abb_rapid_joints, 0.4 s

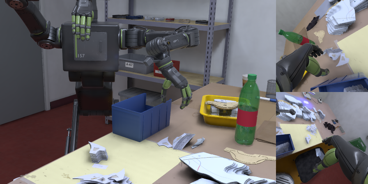R joints 130 15 -87 96 -87 93 -99, 426 18 399, 0 0 -100, 100 0 0, 96, tips 15 -12 123, 21 106 124, 4 106 125, -13 107 122, -28 104 102. L joints 102 51 -102 92 68 -96 95, 529 355 160, -14 -5 -99, -52 -85 12, 62, tips 15 -8 125, 21 -85 125, 4 -85 126, -12 -85 121, -28 -88 109. Torso joints 343. Camera 1736 142 558, -96 6 -28, 5 100 2
T_ROB_R: MoveAbsJ [130.2,15.4,-87.3,96.2,-86.6,93.2,-99.0], vmax, fine, tool0;
T_ROB_R: g_MoveTo 96.0;
T_ROB_R: Set_thumb [14.9,-12.0,123.1];
T_ROB_R: Set_index [21.1,105.6,124.2];
T_ROB_R: Set_middle [3.9,106.3,125.3];
T_ROB_R: Set_ring [-12.6,106.7,121.6];
T_ROB_R: Set_little [-28.2,104.3,102.2];
T_ROB_L: MoveAbsJ [102.0,51.2,-102.1,91.7,68.0,-95.9,95.5], vmax, fine, tool0;
T_ROB_L: g_MoveTo 61.6;
T_ROB_L: Set_thumb [14.8,-8.4,124.6];
T_ROB_L: Set_index [21.3,-84.9,125.5];
T_ROB_L: Set_middle [4.3,-85.1,125.6];
T_ROB_L: Set_ring [-12.2,-85.3,121.4];
T_ROB_L: Set_little [-27.6,-87.7,109.2];
Set_torso [342.6];

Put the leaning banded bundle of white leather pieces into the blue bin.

T_ROB_L: MoveAbsJ [97.3,48.3,-102.7,77.3,68.3,-92.1,87.0], vmax, fine, tool0;
T_ROB_L: g_MoveTo 61.5;
T_ROB_L: Set_thumb [14.7,-8.5,124.6];
T_ROB_L: Set_index [21.2,-85.4,125.4];
T_ROB_L: Set_middle [4.4,-85.6,125.5];
T_ROB_L: Set_ring [-12.1,-84.7,121.3];
T_ROB_L: Set_little [-27.3,-87.0,109.1];
